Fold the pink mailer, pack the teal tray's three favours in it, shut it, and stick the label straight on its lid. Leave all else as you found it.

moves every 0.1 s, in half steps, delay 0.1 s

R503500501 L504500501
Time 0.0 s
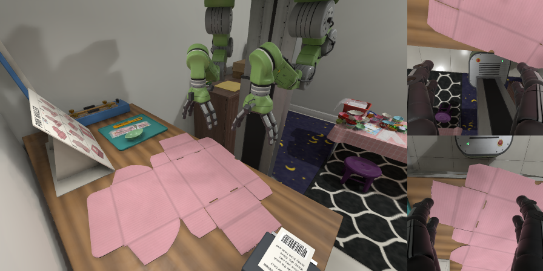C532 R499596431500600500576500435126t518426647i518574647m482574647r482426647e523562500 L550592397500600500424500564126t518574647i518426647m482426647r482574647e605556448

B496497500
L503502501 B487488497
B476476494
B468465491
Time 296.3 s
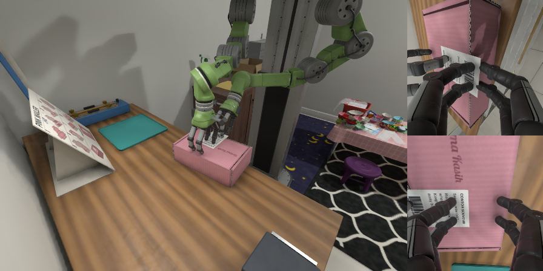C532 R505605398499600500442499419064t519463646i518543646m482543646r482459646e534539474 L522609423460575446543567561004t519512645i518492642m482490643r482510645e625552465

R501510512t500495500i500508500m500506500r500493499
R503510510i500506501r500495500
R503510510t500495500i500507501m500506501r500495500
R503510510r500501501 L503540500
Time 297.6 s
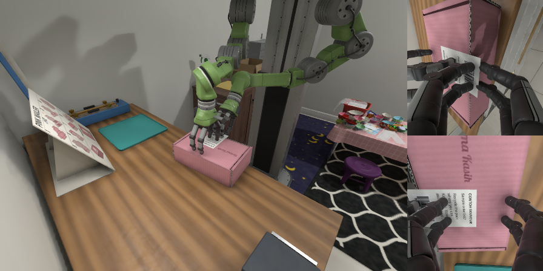C532 R507605401499600500442499418089t519450647i518555646m482552646r482449646e536540477 L521609423460575446543567561004t519512645i518492642m482490643r482509645e625552465

R501500507i500497500m500497500
R501480507i500496500r500499500
R496462505r500501500
R493454508i500498500m500500501r500502500
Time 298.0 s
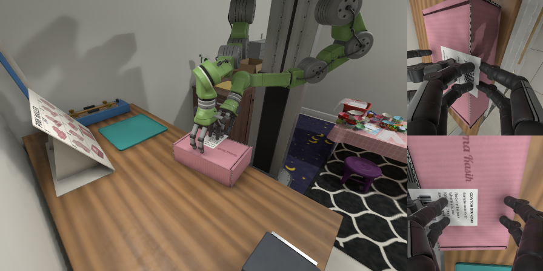C532 R507602401500600500442500418086t519450647i518552646m482550646r482447646e536538477 L521609423461575446543567561004t519512645i518492642m482490643r482510645e625552465

R476460518t500498500i500501500m500503500r500500501 L515534493510500490500i500502502m500504501r500497498
R453468534r500499500 L536522477519500482500t500501501i500498504m500500503r500501500
R434474546t500496500i500503500m500504500r500497500 L558500457524500476500t500505502i500491505m500493504r500508501
R431474554 L571470448524500479500t500506501i500490504m500491503r500509500
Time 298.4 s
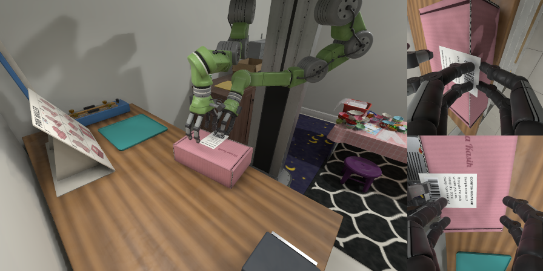C532 R501594405500600500442500419088t519448647i518552646m482552646r482448647e534536479 L523608421464579451546561565005t519513645i518492642m482490643r482510646e625551465

R430472557t500496500i500504500m500504500r500496500 L570446440521500484500t500508501i500486504m500488503r500511500
R431472558 L568432437517498486500t500508500i500491501m500492501r500511500
R428474561t500496500i500504500m500504500r500496500 L570442433517498487500i500495500
R426476558i500503500 L564444425514498489500t500507500i500495500m500495500r500511501
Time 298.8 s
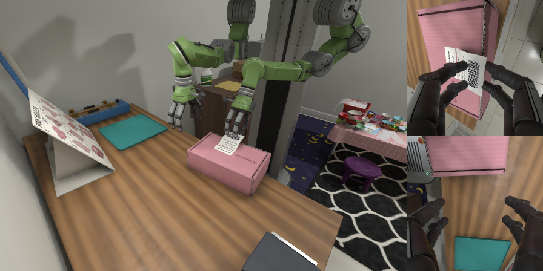C532 R485588415500600500442500418095t519444647i518556646m482555647r482444647e529534485 L537600409475590465553543573027t519522647i518479647m482479647r482520646e628545464

R425476556t500497500i500504500m500504500r500497500 L562450417513500490500t500506500i500495500m500495500r500510500
R425476556t500497500m500503500r500497500 L564454413513500490500t500509500i500493500m500493500r500512500
R444482546 L565454411511498491500i500494500m500494500
R477492526 L567452413511498491500t499508499i500492499m500492499r500511499
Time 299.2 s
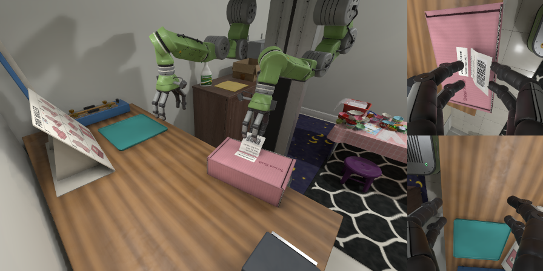C532 R467582428500600500442500419104t519440647i518560646m482560647r482440647e520530490 L553592390485596478557527578045t519533647i518472647m482472647r482533647e622544457

Ri500501500m500501500 L553456431506498495500i500494499
L525462463i500496500m500496500
L503466485t500501500i500502500m500503500r500501500
L494466492492500503500t501493500i500511499m500512499r500488500
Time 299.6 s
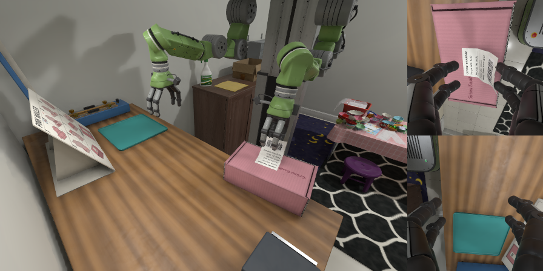C532 R465581430500600500442500419105t519439647i518560647m482560647r482440647e520530490 L562590380490598485557518580057t518539646i518466646m482466646r482541646e620542452

Lt501486499i500519496m500519496r500479498
L494468495t500485498i500520495m500520494r500477496
Lt500489498i500513497m500512496r500486497
Re477494470 L496470495t500495500i500504501m500504501r500497501e475500468
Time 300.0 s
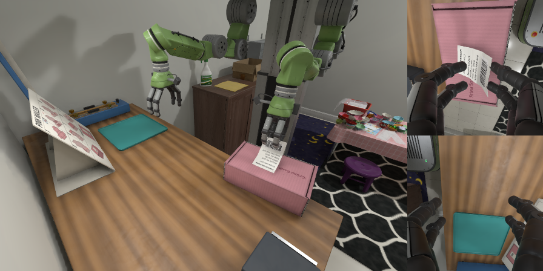C532 R465581430500600500442500419106t519439647i518561647m482561647r482440647e520530490 L562590380491598485558518580024t518525645i518485642m482486642r482521643e620542452

Li500499502m500499503r500504503
Li500497503m500497503
Lt500500501r500502501
hold
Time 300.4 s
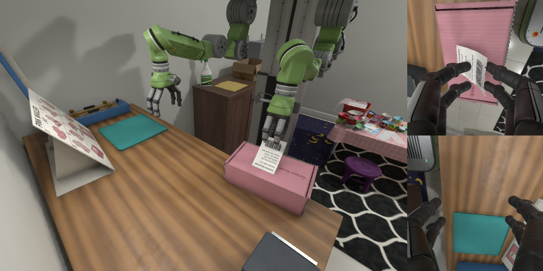C532 R465581430500600500442500419106t519439647i518561647m482561647r482440647e520530490 L562589379490598484557519580021t519522645i518485645m482486645r482523646e620542451

L497480500i500499501m500499501
L496480501 B500501500
L493480501m500499501 B500502500
L493480501 B500504500
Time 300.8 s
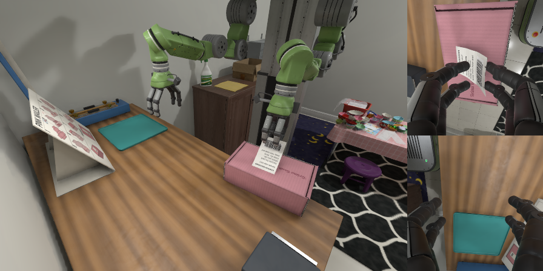C532 R465581430500600500442500419106t519439647i518561647m482561647r482440647e520530490 L561589380490598484557519580022t519522646i518483646m482484646r482523646e620542452

L492480503 B500505500
L489480506t500501501i500499500r500501501 B500506500
L488478507m500499500 B500508500
L485478507 B500509500
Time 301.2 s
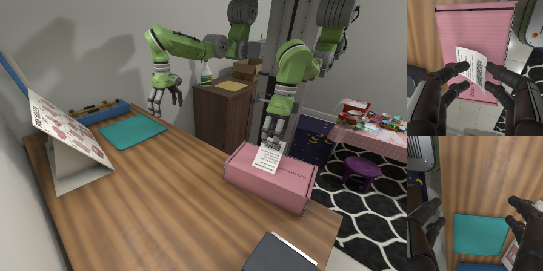C532 R467581428500600500442500419106t519439647i518561647m482561647r482440647e522530489 L561589380490598484558519580023t519522646i518483646m482484646r482523646e621542450

L483476508 B500510500
L480476510 B500511500
L479476512 B500512500
L477474510 B500512500
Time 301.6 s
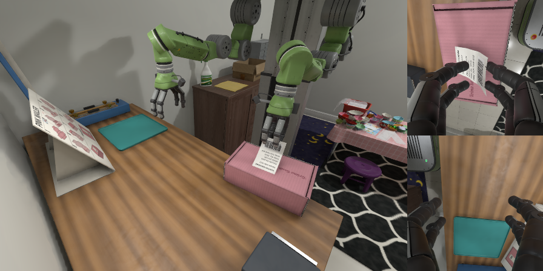C532 R470581426500600500442500419106t519439647i518561647m482561647r482440647e525530486 L562589380491598484557518580025t519523647i518482646m482483646r482524647e623542448

L476474511 B500513500
L473472514 B500514500
L471472515 B500515500
L471472515 B500516500
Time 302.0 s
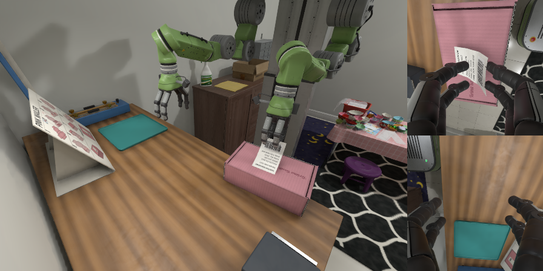C532 R474581422500600500442500419106t519439647i518561647m482561647r482440647e529530482 L561590380491598484558518580025t519523647i518482646m482483646r482524647e626542445

L472472516 B500517500
L472472516 B500517500
L469472516 B500517501
L468470517 B500517501
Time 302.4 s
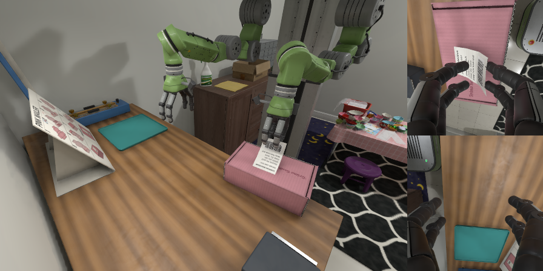C532 R480581418500600501442500419106t519439647i518561647m482561647r482440647e535530478 L562590380491598484558518580025t519523647i518482646m482483646r482524647e630542441

L469472519 B500517500
L469474519 B500517500
L469476519 B500517500
L471478518 B500517500
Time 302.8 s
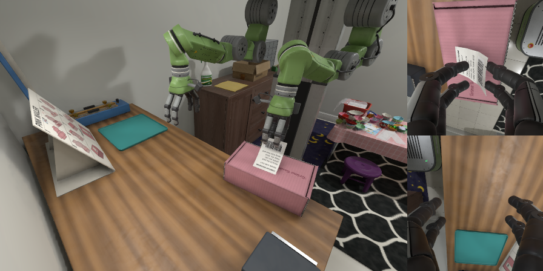C532 R486581413500600501442500418106t519439647i518561647m482561647r482440647e541530473 L562589379491598483557519580025t519523647i518482646m482483646r482524647e634541437

L472480519 B500517500
L475482520 B500516500
L476486521 B500516500
L476488521 B500515500
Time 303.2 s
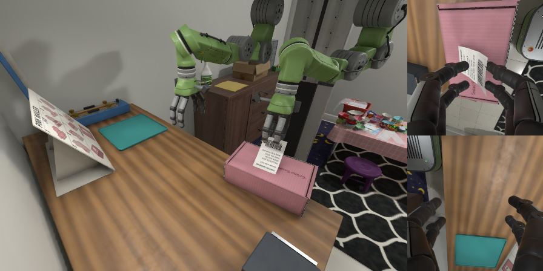C532 R491581408500600501442500418106t519439647i518561647m482561647r482440647e546530469 L561588379490598483557520580025t519523647i518482646m482483646r482524647e636540432

L477492520 B500515500
L482496519 B500514500
L485500519 B500513500
L489504519 B500512500
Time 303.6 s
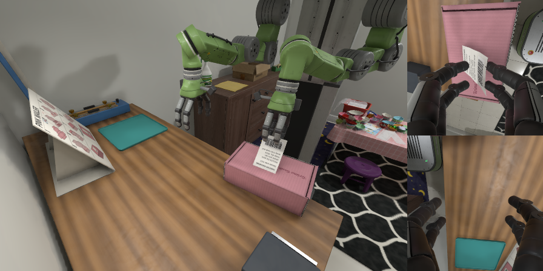C532 R496581404500600501442500418106t519439647i518561647m482561647r482440647e551530465 L561586378489598482557521579025t519523647i518482646m482483646r482524647e639538428

L492506519 B500511500
L496506518 B500510500
L497506515 B500509500
L497506512 B500507500
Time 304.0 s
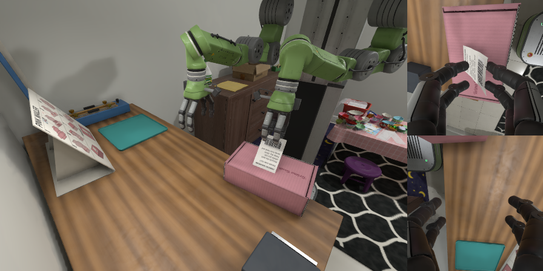C532 R500581402500600501442500419106t519439647i518561647m482561647r482440647e555530462 L561585378489598482557521579025t519523647i518482646m482483646r482524647e641538426

L496506511 B500506500
L493504511 B500505500
L495504509 B500504500
hold
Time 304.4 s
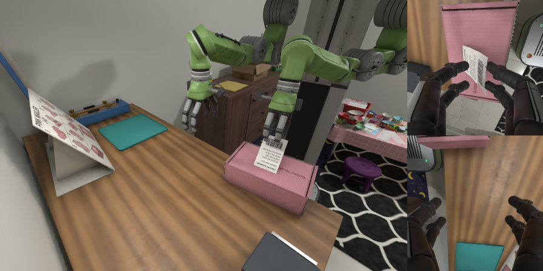C532 R502581400500600501442500418106t519439647i518561647m482561647r482440647e557530460 L561586378489598482557521579025t519523647i518482646m482483646r482524647e641538424

hold
hold
R530506522497484502500t500501500 L505494504497500502500
R555512538495468506500i500499500 L506486501492500506500i500502501m500502501
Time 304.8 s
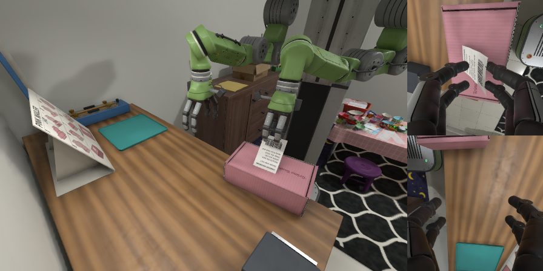C532 R502581399500600501442500418106t519439647i518561647m482561647r482440647e557530460 L561586378489598482557521579025t519523647i518482646m482483646r482524647e641538424

R568514546496462508500t500505501i500493501m500494501r500506501 L508482501491500507500t500497499i500503499m500502499r500496499
R568514546495462506500t500501500i500498500m500498500r500501500 L508484501491498507500t500492498i500510497m500510497r500488497
R567514544495462506500t500504501i500494501m500494501r500505501 L502488496492500506500t500487496i500516493m500516493r500482494
R564516544496462505500t500499499i500502499m500501499r500499499 L491490489492500506500t500488496i500516493m500516493r500483494
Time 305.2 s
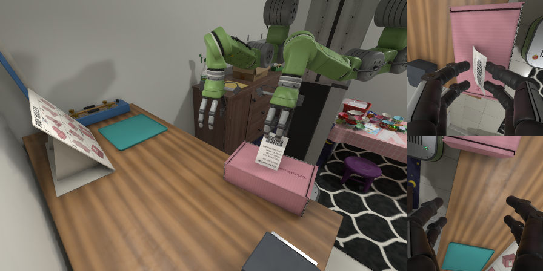C532 R516583408494600495468494406099t519442647i518557647m482558647r482442647e572539474 L561582377484596476555529578013t519518645i518488645m482488645r482517645e644538425

R564518544496462505500t500501500i500496500m500497500r500503500 L481496479494502505500t500490497i500513495m500513495r500487496
R564518544496462505500t500499499i500502499m500502499r500499499 L476496473494504505500m500509497
R566518543498462507500i500502500 L475494471494504505500t500494499i500507498m500510497
R566516540498462507500i500502500 L476496473494502505500m500510496r500493498
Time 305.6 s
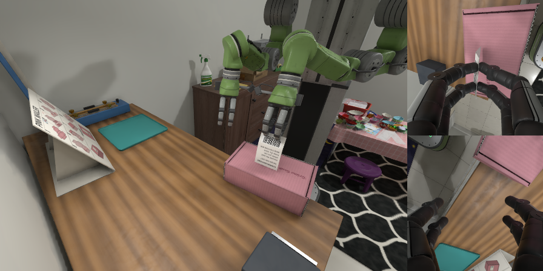C532 R527585415491599491492490401097t519442647i518555647m482556647r482444647e581544484 L557580373480594473555534576000t519511643i518498641m482496642r482509643e641539424

R564520531498462507500i500501500 L476496473494502505500i500508496m500510495
R563524522498462507500 L475496471494504505500r500492497
R560528509499462508500 L475496471494504505500
R557530499499462508500 L475494471492504506500
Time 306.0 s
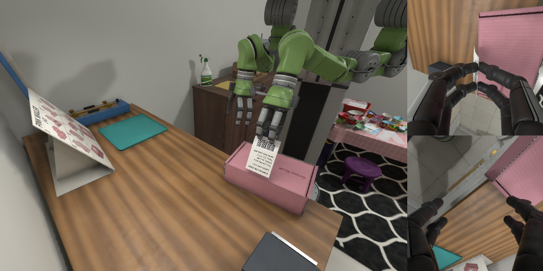C532 R541589421488598485524488404099t519442646i518557647m482558646r482442647e592549497 L549578365477592469556539573000t519510644i518498642m482497643r482509644e635538420

R555530490500464510500 L475496471492502506500i500509495
R556530487500464510500 L478496474494502505500t500495498
R557532486500462510500 L488498484
R557532486499462511500 Lm500510494r500493497
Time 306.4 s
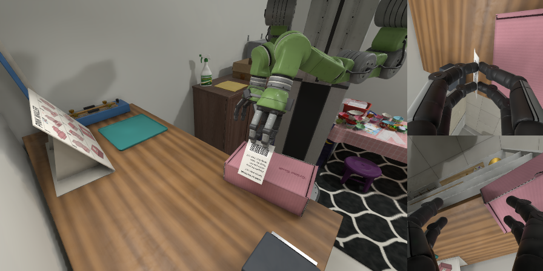C532 R551594418485597482547491412099t519442646i518557647m482558646r482442646e593552501 L544577359474590466556543571000t519510644i518498642m482497643r482509644e631538417

R556532484499464511500 Li500509495
R556530484500464510500
R553532484500464510500 Lr500493498
R552536482499468508500 L504502505i500510494
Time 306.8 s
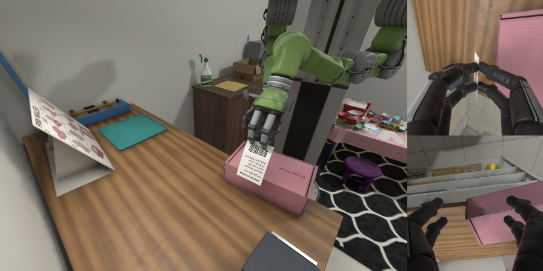C532 R562601413483596478569496428099t519442646i518557647m482558646r482442646e593556504 L543577358473590465556544570000t519510644i518498642m482497642r482509644e631537417

R544542479498476507500 Lt500496498
R535550473498486504500 Lm500510494
R527556469498494501500
R521556468500498500500
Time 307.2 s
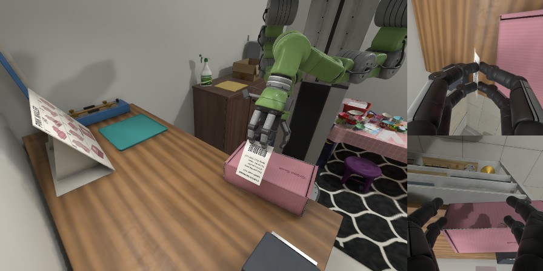C532 R571609408482595475581500442099t519442646i518557647m482558646r482442646e592559503 L543577358473590465556544570000t519511644i518499641m482498642r482510644e631537417

R508540471
R495522474
R485508474 Lr500494498
R479504476499502498500
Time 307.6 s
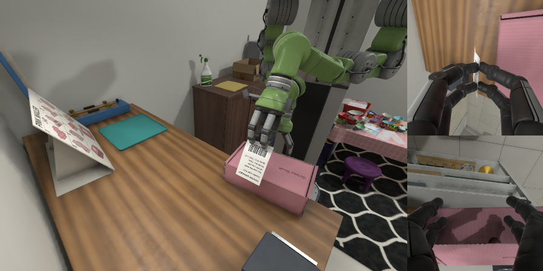C532 R572618401482595475582501443099t519442646i518557647m482558646r482442646e592562497 L543577358473590465556544570000t519511644i518499641m482498642r482510644e631537417

R476502476500504500500 Li500510494m500510494
R473500475498504501500m500499500
R473500475498504501500
R476502476 Lm500510494
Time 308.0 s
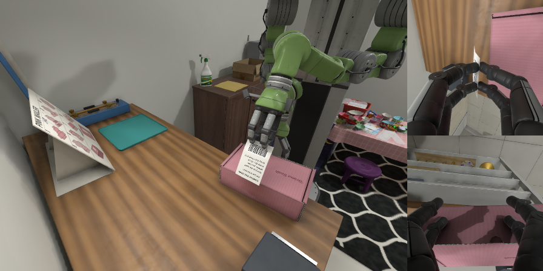C532 R566618395482595475581500441099t519442646i518557647m482558646r482442646e591562490 L543577358473590465556544570000t519511644i518499641m482498642r482510644e631537417

R476500476500504500500
R476500476500504500500
R474500477498504501500m500499501 Lt500496499
R477500477498504501500
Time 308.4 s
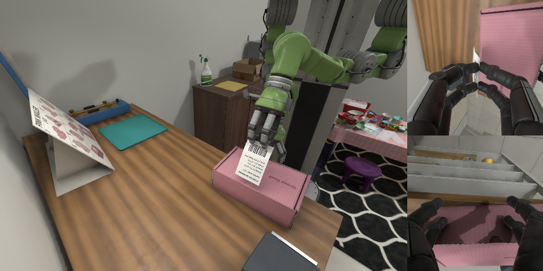C532 R560618389482595476579500439099t519442646i518557647m482558646r482442646e589562483 L543577358473590465556544570000t519511644i518499641m482498642r482510644e631537417

R486500488
Li500510494
R502502503 Lt500495498m500510494
Li500509494
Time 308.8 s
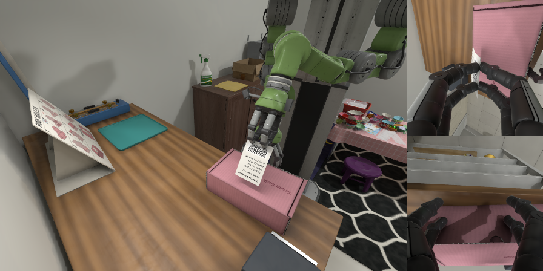C532 R556618385481595476578500438099t519442646i518557647m482558647r482442646e588561480 L543577358473590465556544570000t519512645i518500641m482498642r482510644e631537417

R505502506t500503500i500497500m500498499r500503500e491488472 Le477486480
R509498521t500505500i500495500m500496499r500505500
R509494538i500495500m500494500r500505500
R486488554502506499500t500503500i500495500m500495500r500506500
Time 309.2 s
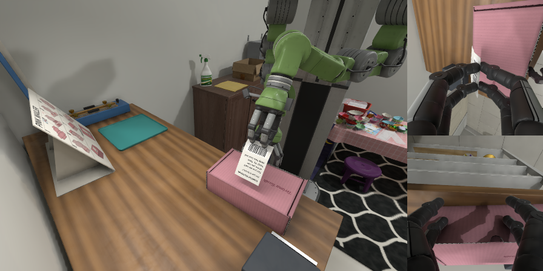C532 R557618387481595475578500438095t519445646i518555647m482555646r482445646e588560481 L543577358473590465556544570000t519512645i518500640m482498641r482510645e631536417

R455480560502514496500t500505500i500495500m500494500r500506500
R432476565502518493500t500509500i500495500m500495500r500505500
R423474567501520492500t500509500i500493500m500493500r500507500
R420474567501522492500t500508500
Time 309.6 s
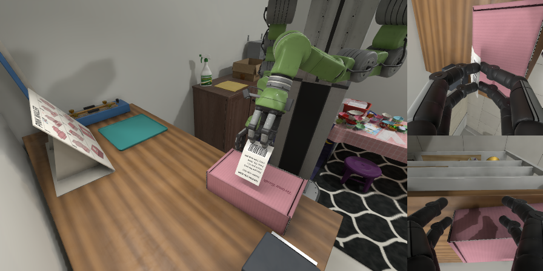C532 R549614399482596478573498432082t519451646i518549646m482549646r482451646e589559489 L543577358473590465556544570000t519512645i518500640m482499641r482510645e631536417

R422474563502524493500t500506500i500493500m500493500r500507500 Lm500510494
R431474548504526492500t500506500i500495500r500505500
R442474530504528492500i500493500m500493500r500507500 L506504505498500501500
R453474511502532493500t500504500 L508514517489500509500
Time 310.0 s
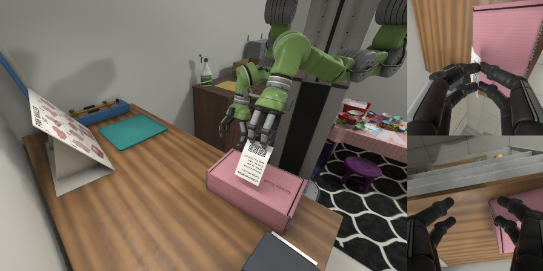C532 R533608411485597481560494420066t519460646i518542646m482542646r482458646e587557491 L543577358473590465556544570000t519512645i518500640m482499641r482510645e631536417

R463474498502536493500t500505500i500493500m500495500r500505500 L509522528479500516500
R468474492502536493500m500495500r500505500 L513526536475500520500
R470474490504536492500t500505500i500495500m500495500r500505500 L513526536475500520500
R470474490503536490500t500505500i500495500m500495500r500505500 L512528531478500517500
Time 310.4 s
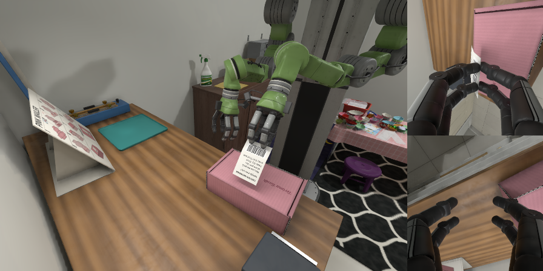C532 R522601411487598487535492407052t519466646i518535647m482535647r482465646e580551482 L544581363463580453550559563000t519512645i518500640m482499641r482510645e642546425

R469474489501536492500i500495500m500495500r500505500 L510532525483500513500i500508495
R469476489501536492500t500504500i500495500m500495500r500505500 L509536518
R469476489501538492500t500504500i500495500m500495500r500507500 L508536514498500501500
R473478485501536492500t500504500i500495500m500495500r500505500 L506522508
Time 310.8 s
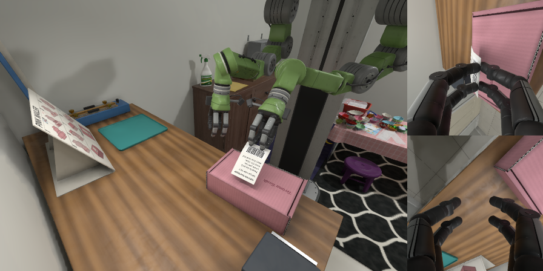C532 R516596409491599490511491401043t519471646i518530647m482530647r482470646e574547477 L545586367457573446545569557000t519512645i518500640m482499641r482511645e648551428

R478482479503536490500t500504500i500495500m500495500r500505500
R484484467503536490500t500504500i500495500m500495500r500505500 L505502504
R490486457501536492500t500504500i500495500m500495500r500505500
R497492447500536490500t500504500i500495500m500495500r500505500
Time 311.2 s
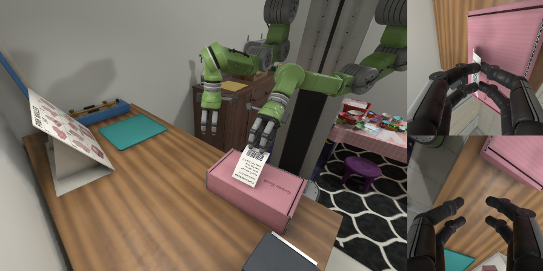C532 R510592404496600494483493402032t519476646i518524647m482524647r482476646e566540469 L545589368458573446545568557000t519512645i518500640m482499641r482511645e648551429

R502496440500536490500t500504500i500495500m500495500r500505500
R504496436500536490500t500504500i500495500m500495500r500505500
R505496435500536490500t500504500i500495500m500495500r500505500e447468415 Le472496484
R507496437499534488500t500504500i500495500m500495500r500505500
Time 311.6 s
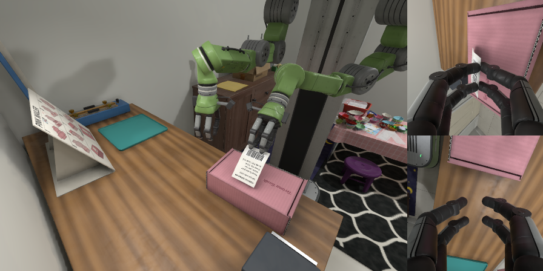C532 R508591390502600496457497410021t519481646i518518647m482519647r482482646e559532457 L545589367458573446545568557000t519512645i518500640m482499641r482511645e648551429

R505494441498532491500t500504500i500495500m500495500r500505500
R505490464496522495500t500504500i500496500m500496500
R508496491497508500500t500502500i500496499m500496499r500504499
R508500507t500509496i500486494m500486494r500514494
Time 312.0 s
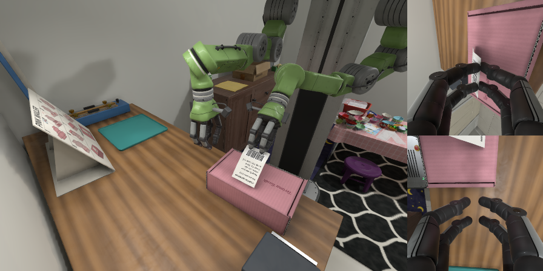C532 R508589377508600495438501421010t519486646i518513647m482513647r482488647e553525447 L545589367458573446545568557000t519512645i518500640m482499641r482511645e648551429

Rt500501500i500497499m500497499r500503499
R501482502t500507497i500490496m500490496r500509496
R504480502t500498501i500503501m500502501r500498501 L506502505 B502500500
R509484508t500498502i500506503m500504502r500495502 L511502511 B505500500
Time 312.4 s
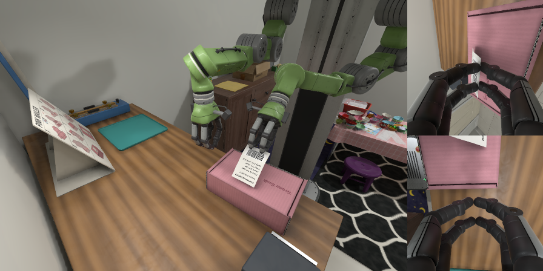C532 R508591378509599495438502422000t519492645i518505644m482506644r482494644e553526447 L545589368458573446545568557000t519512645i518500640m482499641r482511645e648551429

R514490515i500506503 L513504517 B509500500
R515492519 L516506521 B511500500
R516492521 L517502522 B513500500
R518494524i500501500 L518502524 B513500500
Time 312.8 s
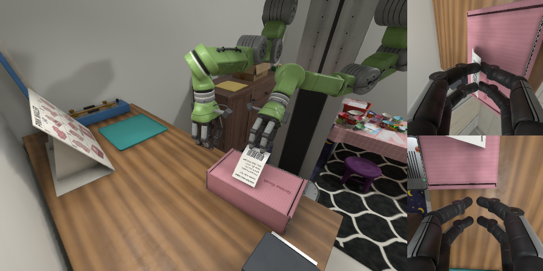C532 R508590378508600494438500422006t519489647i518511647m482511646r482489646e553528447 L546589368457573446545568557000t519512645i518500640m482499641r482511645e649551427

R521498524 L520502523 B513500500
R520500523 L519502521 B512500500
R516500521 L515502519 B510500500
R512502516502500499500 L510502513 B506500500
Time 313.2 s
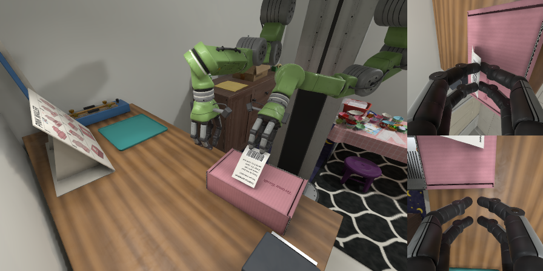C532 R508590377507599493438499422007t519489647i518511647m482511646r482489646e553529447 L545589367457573446545568557000t519512645i518500640m482499641r482511645e649552425

L506502508
hold
hold
hold
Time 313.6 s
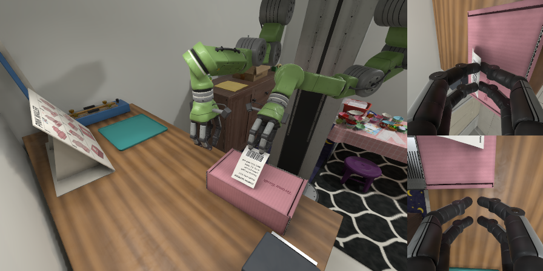C532 R508590377508599494438500422007t519489647i518511647m482511646r482489646e553529447 L545589367458573446545568557000t519512645i518500640m482499641r482511645e649552424

hold
hold
R527506482502500503500e487506454 L502510503e472498486
R551508458505500506500 L503520508
